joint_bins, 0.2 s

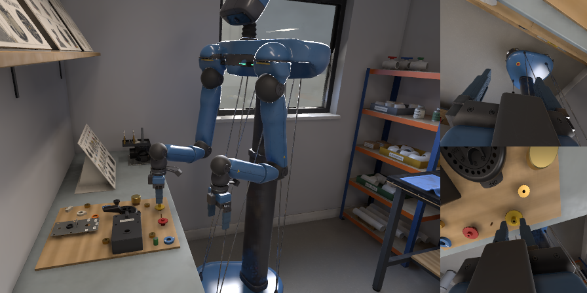R joints -25 6 103 0 -109 49, 430 -54 925, 0 0 -100, -41 -91 0, 27. L joints 5 -20 131 0 -111 -5, 300 234 940, 0 0 -100, 0 -100 0, 94. Torso joints 774. Base. Camera 832 1054 1541, -52 -80 -30, -85 53 4

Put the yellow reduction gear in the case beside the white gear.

128 127 125 128 132 128 74 128 128 128 128 128 128 255 128 128 128 128
